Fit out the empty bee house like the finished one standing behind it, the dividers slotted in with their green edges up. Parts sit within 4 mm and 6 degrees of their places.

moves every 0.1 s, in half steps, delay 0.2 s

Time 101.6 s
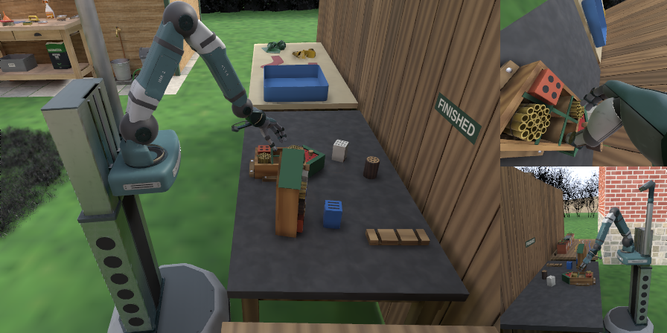C533 R523664542546585476545500589060t515509624i521584625m504584625e450542506

B500500516
B500500524
R500498502 B500500532
B500500538
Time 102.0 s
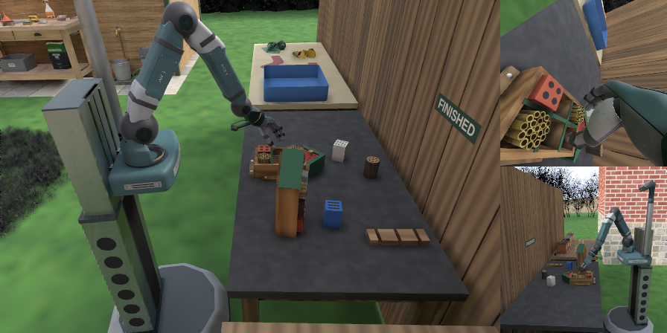C533 R522664546547585478542500591060t515509624i521584625m504584625e449542507

R498500500 B500500544
R498500500 B500500550
B500500556
B500500562
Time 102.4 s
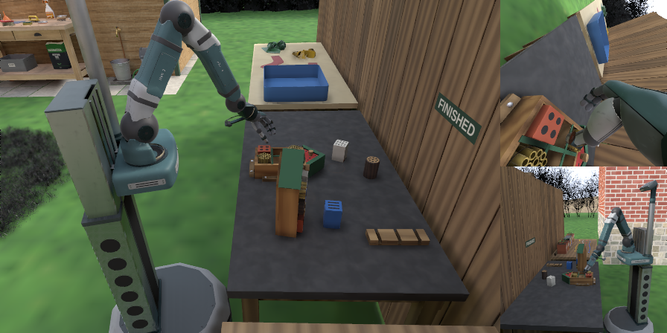C533 R512664563549586485529500596060t515509624i521584625m504584625e445541515

B500500567
B500500571
B500500576
R498500500 B500500579
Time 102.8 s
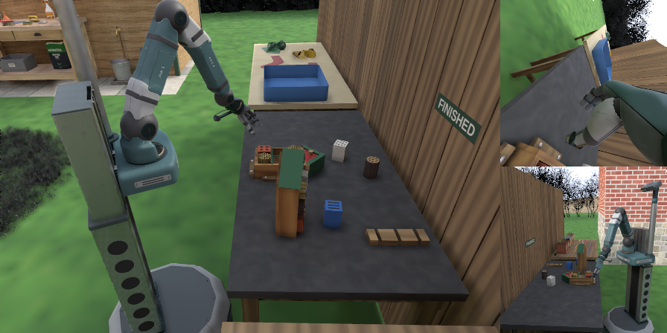C533 R497664581551586493513500599060t515509624i521584625m504584625e440541521

B500500581
B500500583
B500500586
B500500587
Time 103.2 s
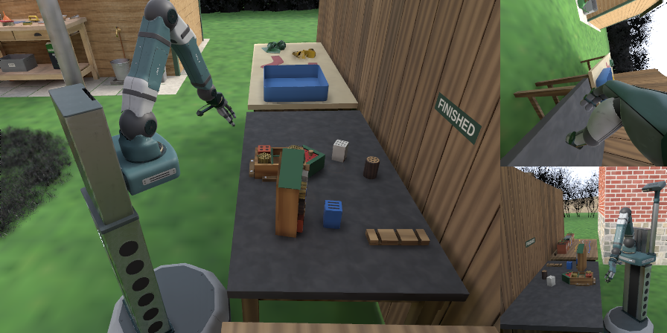C533 R471664602552586505490500599060t515509624i521584625m504584625e430541530

B500500587
B500500587
B500500587
B500500584
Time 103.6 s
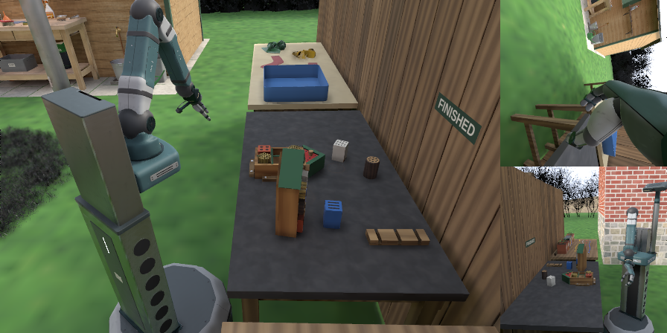C533 R434664619548586519462500592060t515509624i521584625m504584625e414541539

B500500582
B500500579
B500500576
B500500572
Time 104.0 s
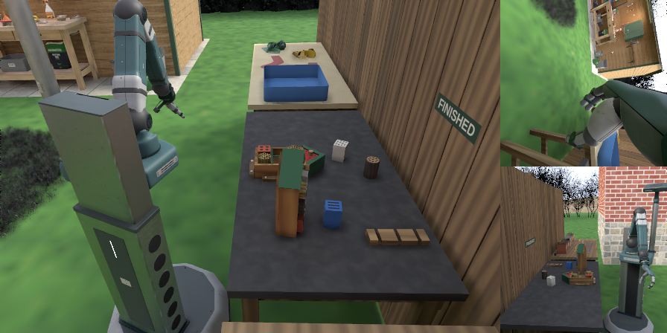C533 R401664624542586530441500581060t515509624i521584625m504584625e400541542

B500500567
R500500500 B500500562
B500500557
B500500551
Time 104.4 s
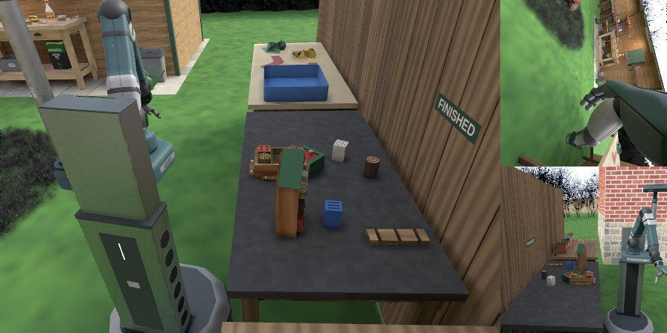C533 R376664623536586537427500569060t515509624i521584625m504584625e391541542

R500500500 B500500544
B500500538
B500500531
R500500500 B500500524
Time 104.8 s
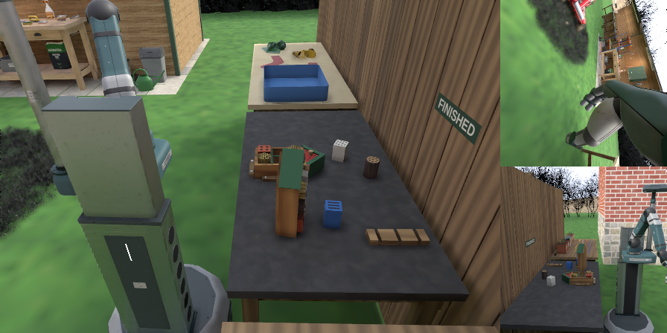C533 R356664618530586542418500558060t515509624i521584625m504584625e382541540

R502500500 B500500516
R502500502 B500500509
B502500501
B509500491
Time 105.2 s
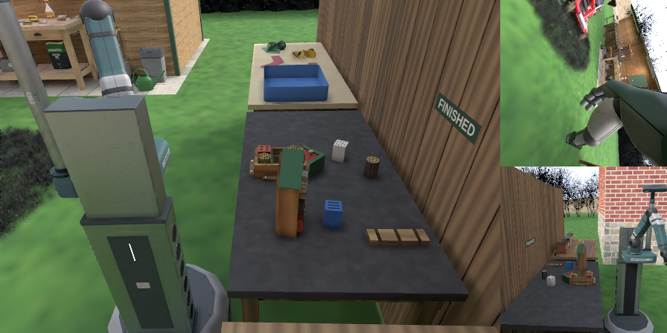C533 R347664615527585544415500552060t515509624i521584625m504584625e378542539

R500500500 B520500479
B533499466
R503502505 B543498455
B552498447
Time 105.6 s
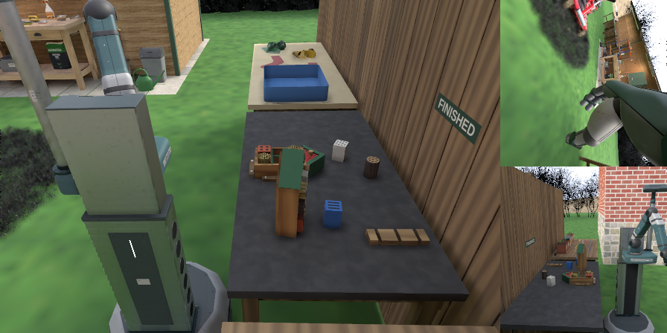C533 R352664622529585543417500555060t515509624i521584625m504584625e379542543

B558497442
B564496436
B567496432
B568496434
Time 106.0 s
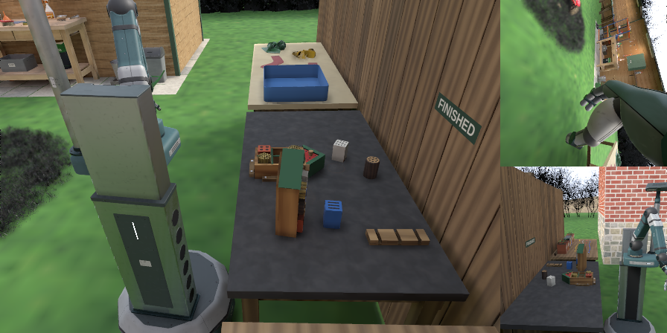C533 R377664650536585538427500568060t515509624i521584625m504584625e389541566

B566496434
B563496436
B558497442
B551497450
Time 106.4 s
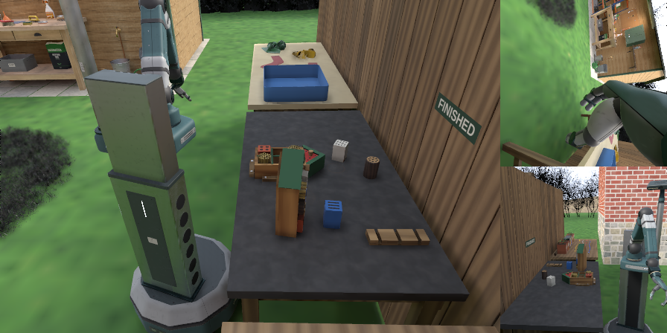C533 R413664679543585530442501581060t515509624i521584625m504584625e409541594

B542498458
B532498468
B521499481
R497498496 B510499492
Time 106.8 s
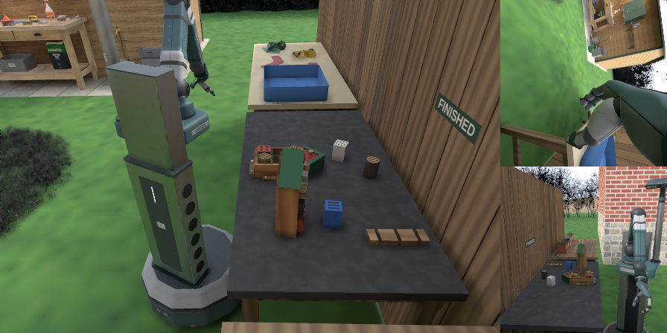C533 R443664695546586523454501589060t515509624i521584625m504584625e427541612

hold
R497498496
hold
hold
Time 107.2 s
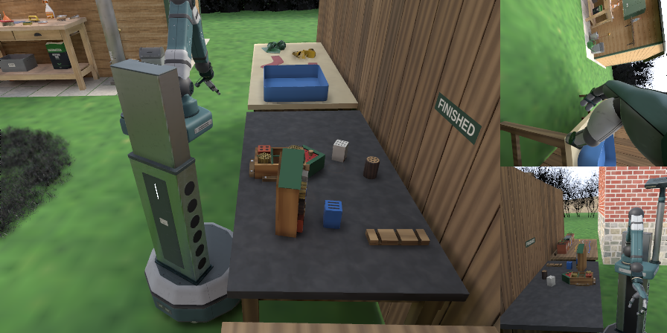C533 R447664698547585523456500590060t515509624i521584625m504584625e432541617

hold
hold
R516490487499508504500t500498500i500502500m500502500 B500500500
R533482473499516506500
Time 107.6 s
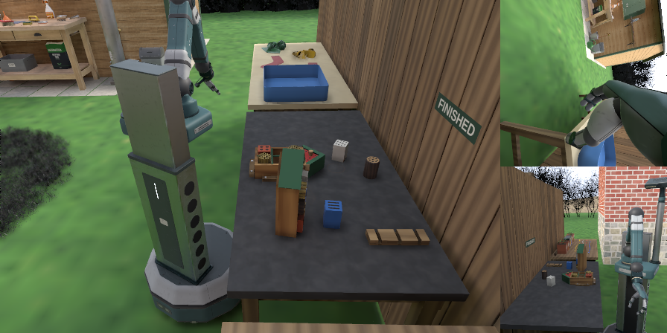C533 R447664697547585523456500590060t515509624i521584625m504584625e432541617

R559480451500524508500
R584484432500532508500
R597488423500536508500
R600490420500538508500
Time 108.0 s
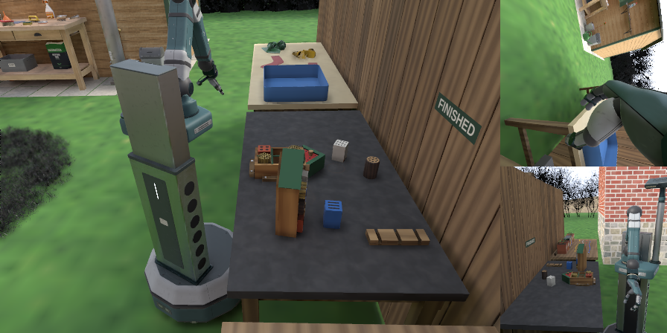C533 R456661690545588516468499595063t515508624i521586625m504586625e434539612

R602492418500538508500
R602492418499538506500
R604494418499538506500
R605496415499540506500
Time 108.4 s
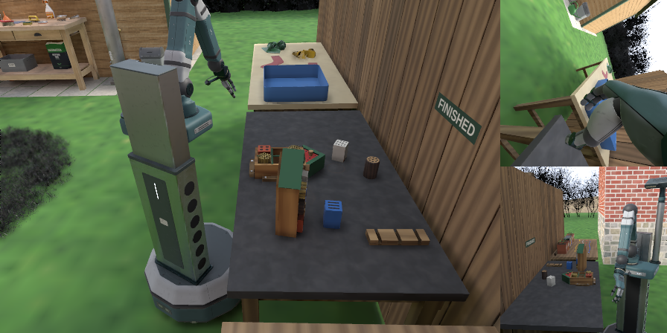C533 R475659673542591505495497600063t515508624i521586625m504586625e438535602

R605496413501542506500
R605496413501542506500
R605496413501540504500
R605496413501540504500
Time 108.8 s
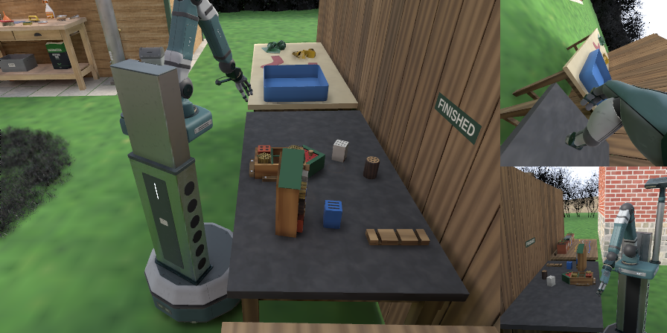C533 R495658656537593494524497597063t515508624i521586625m504586625e443534595

R605498413501540504500
R604498411503540504500
R604498411503538504500
R604498409503538504500
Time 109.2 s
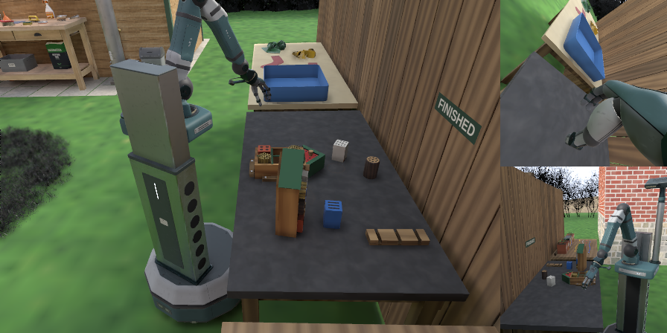C533 R515658638530594486550497586063t515508624i521586625m504586625e448534591

R602498410503536504500
R600498408503536504500
R600498408503534504500
R599498406503532504500
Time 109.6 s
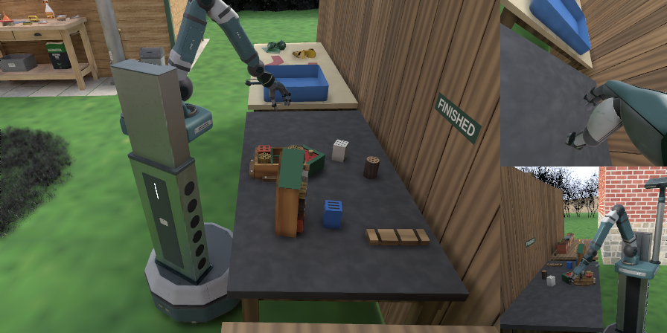C533 R535657621522596481572497570063t515508624i521586625m504586625e456536587

R599498406504532501500
R597498405504532501500
R595498403504530501500
R593498404505528503500
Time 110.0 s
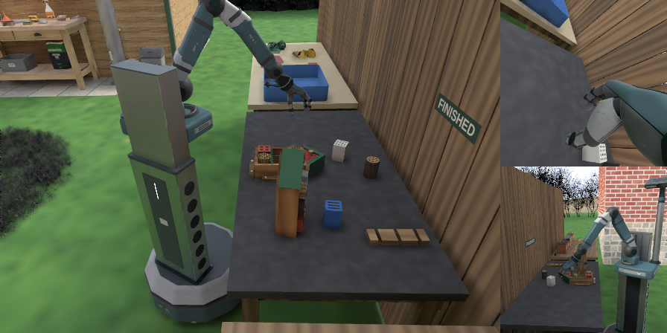C533 R555657602515597480586497551063t515508624i521586625m504586625e466540583

R593498404505528503500
R592498402504526501500
R590498400504526501500
R586498399504524501500
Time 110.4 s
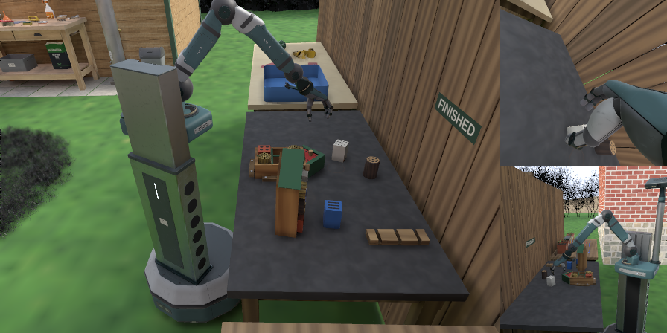C533 R573657583508598481595498532063t515508624i521586625m504586625e476546577

R581498398504524501500
R579498396506524499500
R577500395506524499500
R576502393506524501500
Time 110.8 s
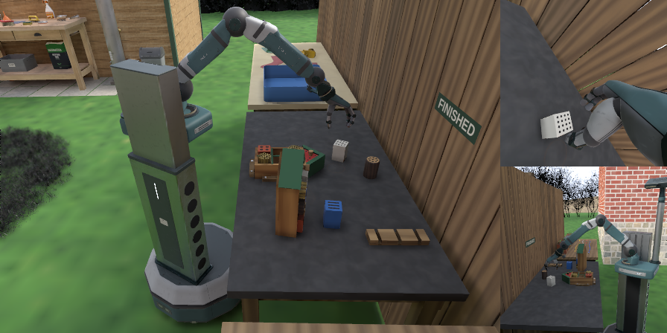C533 R591656563503599484599499514063t515508624i521586625m504586625e486554569

R574504393506522501500
R571510396504520499500
R564518405504518499500
R555526419504516499500
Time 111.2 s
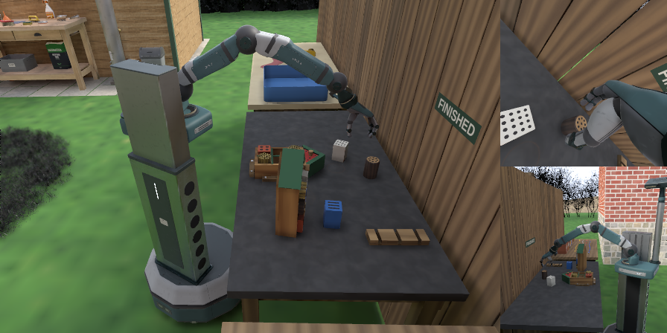C533 R606657541500599488600500497063t515508624i521586625m504586625e496568560

R536528448502510500500
R517526474502506498500
R506514491500502498500
hold
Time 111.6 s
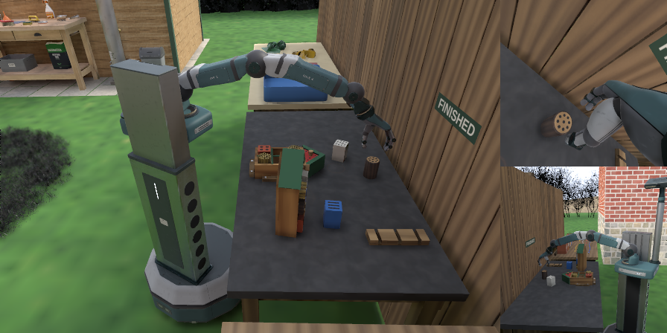C533 R616662527498600491599501487063t515508624i521586625m504586625e504587553

hold
hold
R499502504494492499500
R498508509488484500500
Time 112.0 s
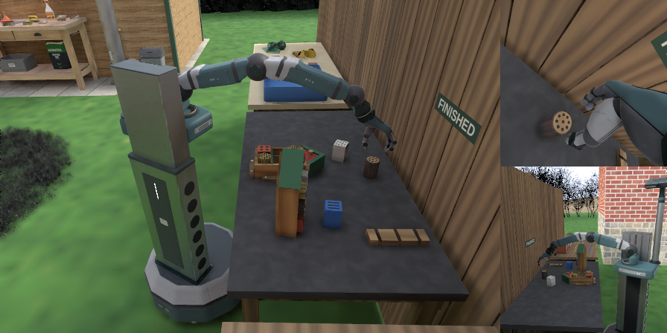C533 R616663526499600491599500487063t515508624i521586625m504586625e505590552

R498532511488482500500
R500552508490484500500
R499558504494490501500
R500548502
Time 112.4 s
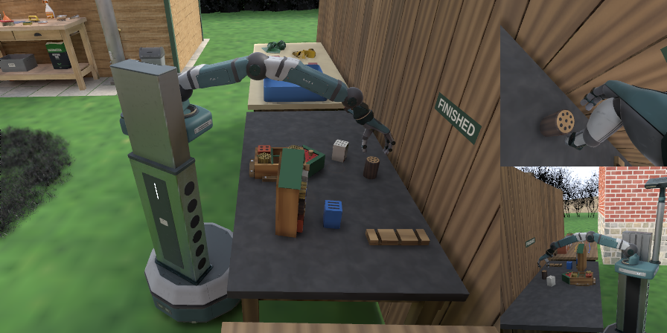C533 R616668527500599484600500497063t515508624i521586625m504586625e505590553

R500532500
R498520500
hold
hold
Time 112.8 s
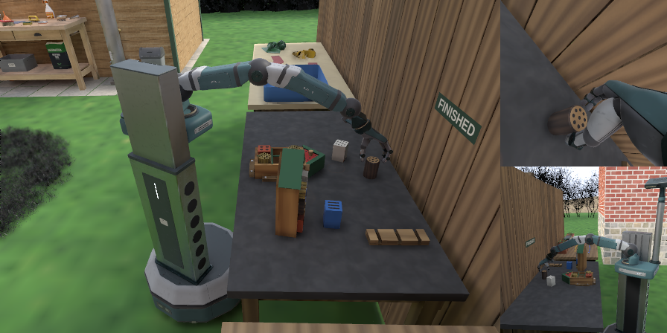C533 R616677528500598482600500500063t515508624i521586625m504586625e506595553

hold
R500500500500500500500t501505500i500495500m500495500
hold
Rt500505500i500495500m500495500
Rt500504500i500495500m500495500
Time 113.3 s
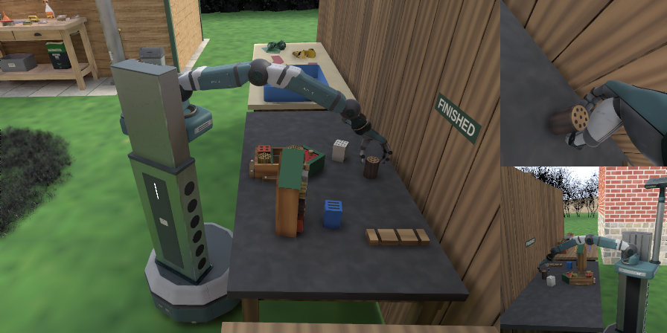C533 R616677528500598482600500500059t515509624i521584625m504583625e506595553

Rt500504500i500495500m500495500
Rt500504500i500495500m500495500
Rt500499500i499500500m500495500
Rt500501500i500499500m500499500
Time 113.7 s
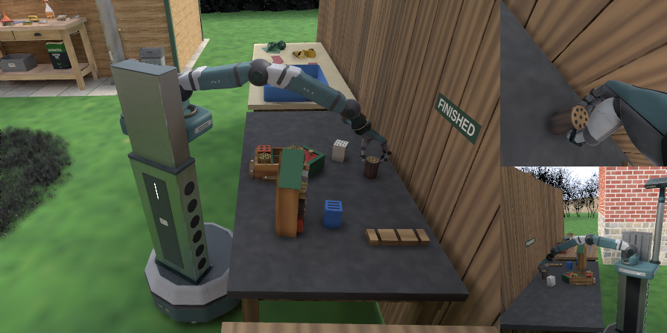C533 R616677528500598482600500500049t515514624i521579626m504577626e506595553

Rt500506499i500497499m500499499
Rt501510499i500494499m500499499
R502500498504506499500i500495499
R503500495512518500500i500494500m500497500
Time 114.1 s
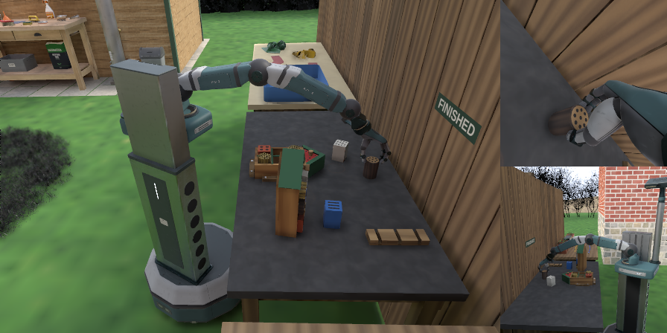C533 R616677528500598482600500500048t515514624i521578625m504576625e506595553

R501500494522532498500
R499500494532544496500
R499500494535550491500i499494499m500497499
R499502494534552489500
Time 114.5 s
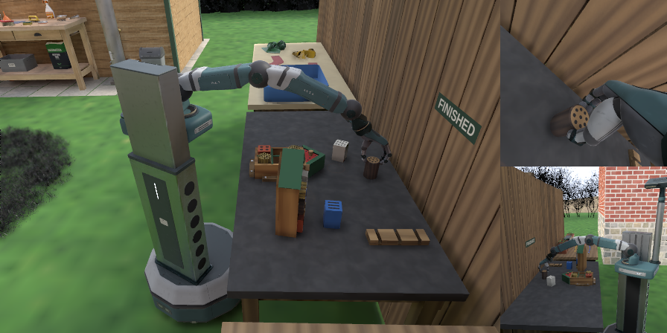C533 R616677527499600494599500483047t515515624i522578626m504576626e506597552

R497502495530544488500
R495502495522534489500
R491490498513520493500
R488472502
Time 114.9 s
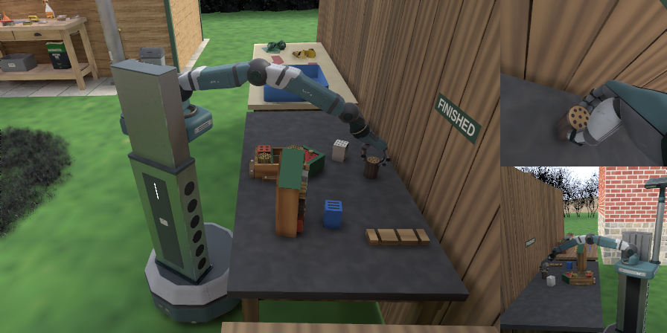C533 R616677527509598516587500451047t515515624i521577625m504576625e505594551

R471452508500500498500
R444438515498496500500
R420432520496496503500
R407434525496496503500
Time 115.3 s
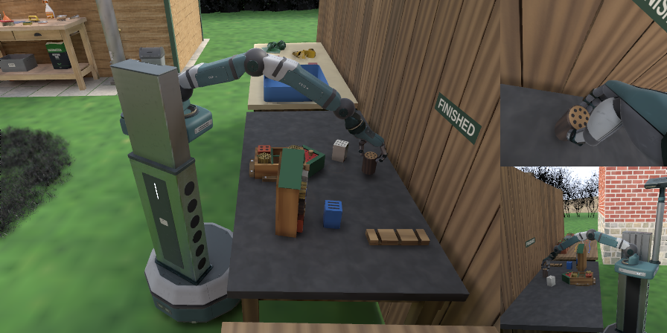C533 R612671528513597519585500447047t515514624i521577625m504576625e503585551

R399440527496496503500
R394444530496496503500
R390448531498496502500
R386456531499496504500
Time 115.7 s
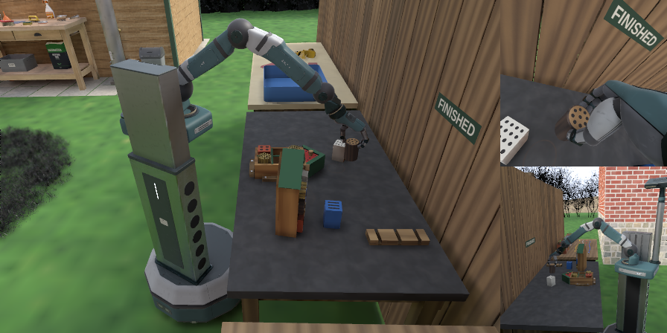C533 R592658533511598517586499449047t515514624i521577625m504576625e490562555

R384464532497496505500
R384472532497494505500
R382482532
R380490533497496505500
